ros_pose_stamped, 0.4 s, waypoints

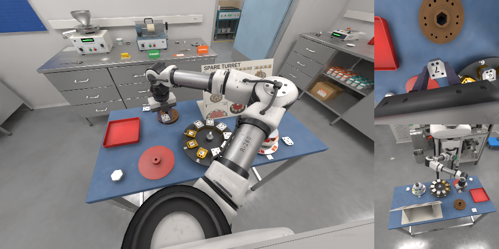R 694 30 106, 1 0 -100, 28 -96 0, 38. Base. Head -9 49. Camera 248 -12 550, 65 -10 -75, -15 -99 0
pose: {position: {x: 0.6944, y: 0.0302, z: 0.1061}, orientation: {x: -0.990, y: -0.140, z: -0.005, w: 0.000}}
gripper: {position: 0.0378}
base: {forward: 0.0000, left: 0.0000, turn_left: 0.000}
head: {pan: -0.149, tilt: 0.851}

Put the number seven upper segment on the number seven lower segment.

pose: {position: {x: 0.6318, y: -0.0649, z: 0.1048}, orientation: {x: -0.888, y: -0.460, z: -0.002, w: 0.002}}
gripper: {position: 0.0278}
base: {forward: 0.0001, left: -0.0001, turn_left: 0.000}
